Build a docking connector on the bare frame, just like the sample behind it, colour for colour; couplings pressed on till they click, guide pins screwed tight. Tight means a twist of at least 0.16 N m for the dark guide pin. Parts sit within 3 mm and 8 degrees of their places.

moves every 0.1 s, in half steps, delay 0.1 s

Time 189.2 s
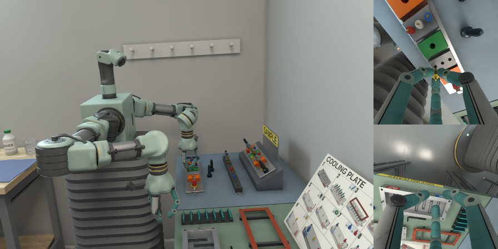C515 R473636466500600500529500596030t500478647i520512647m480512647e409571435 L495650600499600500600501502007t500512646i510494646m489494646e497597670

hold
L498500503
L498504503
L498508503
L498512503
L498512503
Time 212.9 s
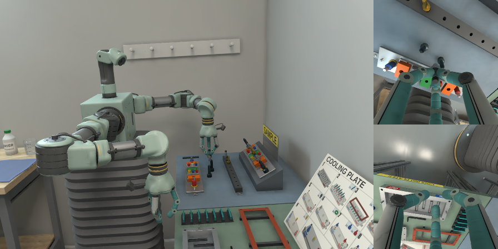C515 R473637466500600500529500596030t500478647i520512647m480512647e409571435 L520639612500600500581499442007t500511646i510494646m490494646e495580678

L398522388500560500500
L416538409500548500500
L442542440499532502500
L466534467
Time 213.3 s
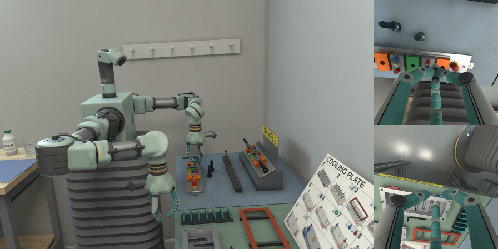C515 R473637466500600500529500596030t500478647i520512647m480512647e409571435 L504642594501600500558500418007t500511646i510494646m490494646e502582664

hold
hold
L496500503
hold
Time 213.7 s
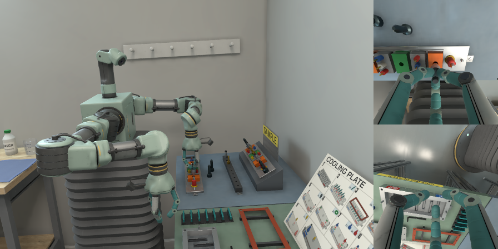C515 R473636466500600500529500596030t500478647i520512647m480512647e409571435 L500646589500600500551500414007t500511646i510494646m490494646e503585660

hold
L499498502
L499502502
L499506502
L497510501
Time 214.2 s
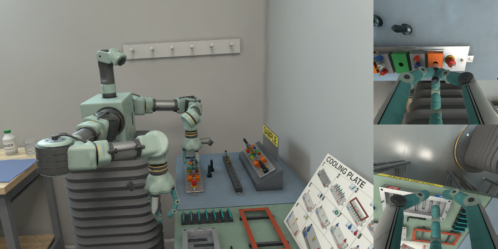C515 R473636466500600500529500596030t500478647i520512647m480512647e409571435 L500647589500600500551500414007t500511646i510494646m490494646e503585660

L497512501
L497512501
L499512502
L499512502
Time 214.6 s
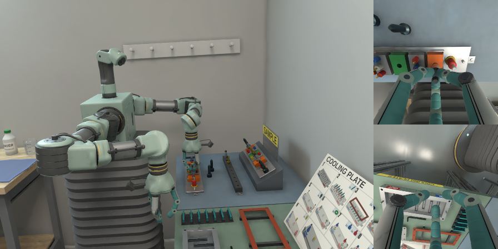C515 R473636466500600500529500596030t500478647i520512647m480512647e409571435 L500649589500600500551500414007t500511646i510494646m490494646e502586660

L498514503
L496514503
L496514503
L497514501
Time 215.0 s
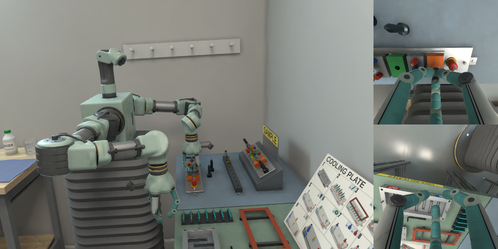C515 R473636466500600500529500596030t500478647i520512647m480512647e409571435 L500652589500600500551500414007t500511646i510494646m490494646e502588660

L499510502
L499506502
hold
hold
